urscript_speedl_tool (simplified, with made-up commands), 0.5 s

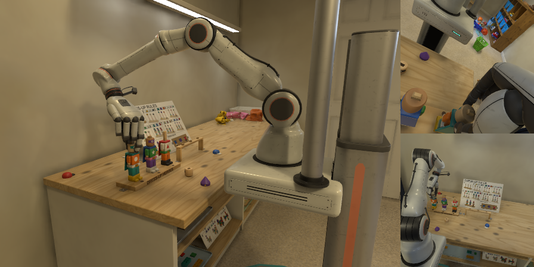R -258 260 954, -1 100 -1, 71 0 -70, 17, tips 22 40 176, 22 92 178, 9 64 89, -14 60 80, -31 59 73. Base. Camera 415, 0 21 98, 100 0 0

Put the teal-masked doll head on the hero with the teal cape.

speedl(in_tool([0.006, 0.003, -0.042, -0.01, -0.01, 0.00]), a=5)
rq_move(209)
set_thumb([0.000, -0.013, 0.001])
set_index([0.000, 0.017, 0.001])
set_middle([0.000, -0.004, 0.012])
set_ring([0.001, -0.003, 0.004])
set_little([0.001, -0.004, 0.006])
set_base([0.000, 0.000, 0.000])
